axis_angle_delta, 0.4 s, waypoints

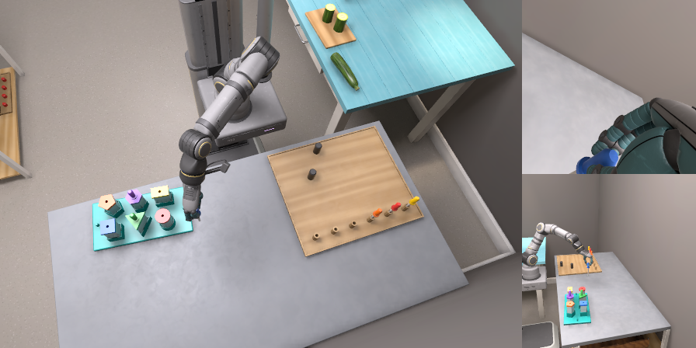R 490 -234 1058, 2 0 -100, 83 -55 2, 8, tips 13 28 104, 20 49 105, 6 50 105. Base. Camera 822 -198 1988, -38 17 -91, 33 94 4

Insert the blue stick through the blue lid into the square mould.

position: -4.6 -15.9 1.5; rotation: -0.04 -0.02 -1.00 11.7; gripper: 0.0; thumb: 0.1 1.3 -0.4; index: -0.1 -0.6 -0.2; middle: 0.0 -0.7 -0.3
base: 0.0 0.0 0.0
